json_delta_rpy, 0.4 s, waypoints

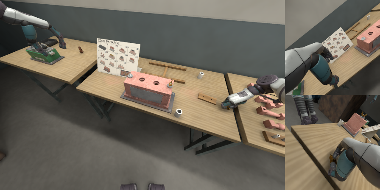R 582 -626 1, 0 0 -100, -4 100 0, 5, tips 24 38 132, 27 74 135, 9 54 80. L 707 462 381, -1 -1 -100, -87 49 0, 69, tips 21 -13 153, 29 -103 155, 6 -103 155. Base. Head 0 51. Camera 209 0 614, 63 0 -78, 0 -100 0

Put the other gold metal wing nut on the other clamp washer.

{"right": {"position": {"x": 11.5, "y": 47.0, "z": 50.1}, "rotation": {"roll": 0.0, "pitch": 0.0, "yaw": -0.3}, "grip": 0.00, "thumb": {"thumb_x": 0.8, "thumb_y": 6.5, "thumb_z": -2.3}, "index": {"index_x": 1.3, "index_y": -7.8, "index_z": -3.5}, "middle": {"middle_x": 0.0, "middle_y": 1.0, "middle_z": -1.5}}, "left": {"position": {"x": 0.3, "y": -0.3, "z": 0.1}, "thumb": {"thumb_x": 0.1, "thumb_y": 0.6, "thumb_z": 0.0}, "index": {"index_x": 0.0, "index_y": 0.2, "index_z": 0.0}, "middle": {"middle_x": 0.2, "middle_y": 0.1, "middle_z": 0.0}}}
